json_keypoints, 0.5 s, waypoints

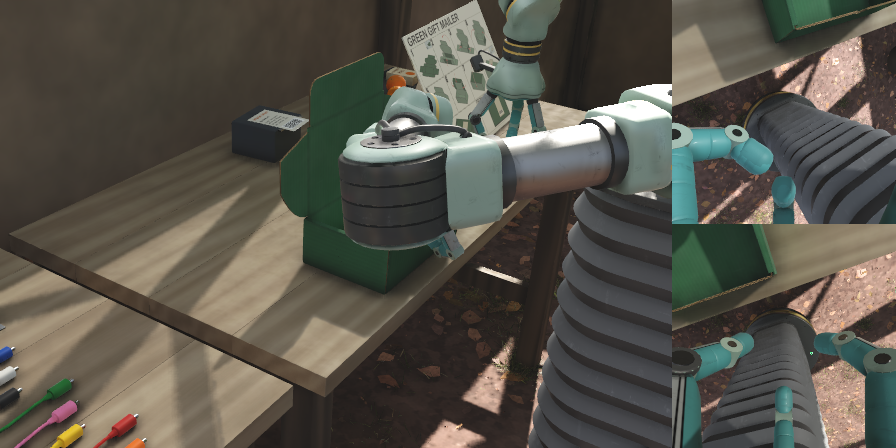R 397 -171 988, 1 0 -100, -77 -64 0, 63, tips 0 -39 146, 34 20 146, -34 20 146. L 385 164 951, 7 -41 -91, 16 -90 41, 84, tips 0 112 126, 16 -9 108, -16 -10 108. Base. Camera -32 1125 1539, 44 -76 -48, -85 -52 5
{"right": {"points": [395.9, -170.9, 1108.4, 429.0, -144.9, 988.6, 365.0, -197.8, 988.2], "thumb": [0.0, -39.4, 146.5], "index": [34.2, 19.5, 146.2], "middle": [-34.4, 19.6, 146.2]}, "left": {"points": [376.9, 213.2, 1060.0, 393.8, 117.9, 972.1, 376.9, 210.9, 929.2], "thumb": [0.0, 112.0, 126.0], "index": [16.3, -9.5, 108.1], "middle": [-16.2, -9.7, 108.3]}, "base": [0.0, 0.0, 0.000]}

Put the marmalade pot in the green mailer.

{"right": {"points": [395.2, -174.9, 1108.4, 428.2, -147.0, 988.9, 364.5, -201.2, 987.9], "thumb": [0.0, -39.7, 146.5], "index": [34.7, 19.7, 146.2], "middle": [-34.9, 19.8, 146.2]}, "left": {"points": [376.1, 209.9, 1060.2, 393.1, 114.9, 972.0, 376.3, 208.4, 929.4], "thumb": [0.0, 112.7, 126.6], "index": [16.4, -9.7, 108.3], "middle": [-16.6, -9.4, 108.2]}, "base": [-13.1, -85.9, 0.142]}
